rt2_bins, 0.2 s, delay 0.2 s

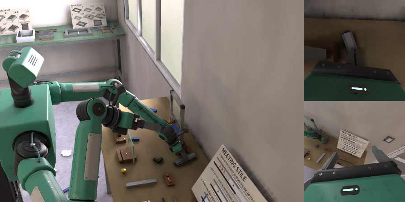R 472 -369 635, 83 17 -54, 41 -84 36, 110. L 822 133 36, 53 -10 -84, -18 -98 0, 4. Base. Camera 259 -1249 1253, 22 84 -50, 97 -26 -1

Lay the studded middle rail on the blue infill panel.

0 128 128 128 128 128 128 0 128 128 145 128 128 128 255 128 128 128
